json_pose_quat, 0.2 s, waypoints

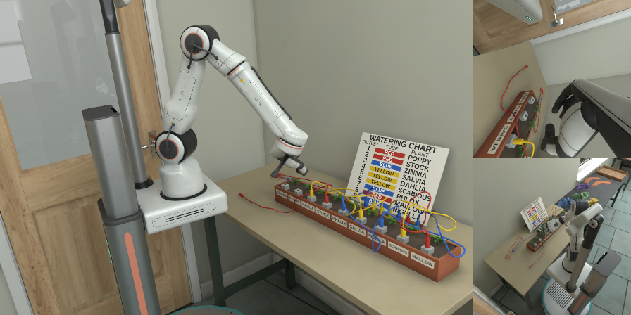R 482 -90 1004, 63 21 -75, -13 98 16, 15, tips 24 41 155, 25 93 156, 9 62 105, -14 57 94, -31 56 85. Base. Camera -261 -1296 1558, 36 87 -33, 90 -41 -10
{"arm": {"position": [0.482, -0.090, 1.004], "rotation": [0.339, -0.034, 0.935, 0.099], "gripper": 0.015, "thumb": [0.024, 0.041, 0.155], "index": [0.025, 0.093, 0.156], "middle": [0.009, 0.062, 0.105], "ring": [-0.014, 0.057, 0.094], "little": [-0.031, 0.056, 0.085]}, "base": [0.000, 0.000, 0.000]}

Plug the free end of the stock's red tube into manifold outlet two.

{"arm": {"position": [0.476, -0.032, 0.999], "rotation": [0.303, 0.018, 0.946, 0.117], "thumb": [0.025, 0.041, 0.155], "ring": [-0.014, 0.057, 0.093], "little": [-0.030, 0.056, 0.085]}}
